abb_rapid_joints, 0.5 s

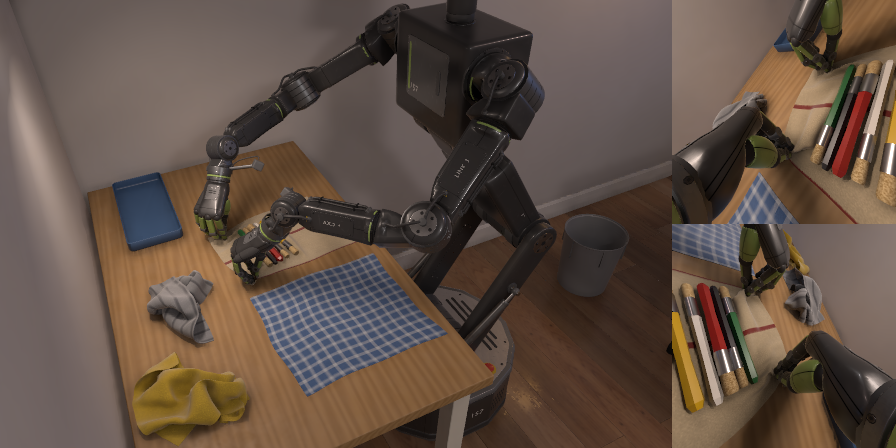R joints 52 28 -61 61 77 -48 -33, 597 -147 795, 2 1 -100, 63 77 2, 0, tips 14 45 124, 22 49 125, 7 48 126, -13 47 121, -28 49 109. L joints 47 17 -62 74 34 -54 24, 571 27 795, 1 -1 -100, -88 47 -1, 0, tips 12 -42 125, 22 -47 125, 2 -49 126, -12 -47 122, -28 -49 109. Torso joints 451. Base. Camera 771 1011 1672, -31 -73 -60, -91 42 -4
T_ROB_R: MoveAbsJ [52.2,28.4,-60.8,61.5,76.6,-47.6,-32.8], vmax, fine, tool0;
T_ROB_R: g_MoveTo 0.0;
T_ROB_R: Set_thumb [14.4,45.0,123.5];
T_ROB_R: Set_index [21.6,48.6,125.1];
T_ROB_R: Set_middle [7.0,48.5,125.5];
T_ROB_R: Set_ring [-12.8,46.8,121.3];
T_ROB_R: Set_little [-28.0,49.3,109.3];
T_ROB_L: MoveAbsJ [47.2,17.3,-62.0,74.5,34.0,-53.7,23.8], vmax, fine, tool0;
T_ROB_L: g_MoveTo 0.0;
T_ROB_L: Set_thumb [11.5,-41.7,124.9];
T_ROB_L: Set_index [22.2,-47.1,124.6];
T_ROB_L: Set_middle [1.6,-49.4,125.5];
T_ROB_L: Set_ring [-12.5,-46.6,121.9];
T_ROB_L: Set_little [-28.0,-49.0,109.2];
Set_torso [451.4];
Set_base [0.0,0.0,0.0];

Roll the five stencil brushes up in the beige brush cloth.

T_ROB_R: MoveAbsJ [52.6,30.0,-60.8,64.8,75.8,-49.1,-30.1], vmax, fine, tool0;
T_ROB_R: g_MoveTo 0.4;
T_ROB_R: Set_thumb [19.1,76.2,106.4];
T_ROB_R: Set_index [18.7,29.8,116.2];
T_ROB_R: Set_middle [5.0,39.3,120.4];
T_ROB_R: Set_ring [-12.7,47.4,121.1];
T_ROB_R: Set_little [-27.9,50.1,109.3];
T_ROB_L: MoveAbsJ [47.5,18.3,-61.6,77.2,34.2,-55.8,24.5], vmax, fine, tool0;
T_ROB_L: g_MoveTo 0.2;
T_ROB_L: Set_thumb [19.2,-77.8,106.2];
T_ROB_L: Set_index [18.2,-29.7,116.1];
T_ROB_L: Set_middle [4.8,-38.8,120.0];
T_ROB_L: Set_ring [-12.5,-47.0,121.9];
T_ROB_L: Set_little [-27.9,-49.7,109.2];
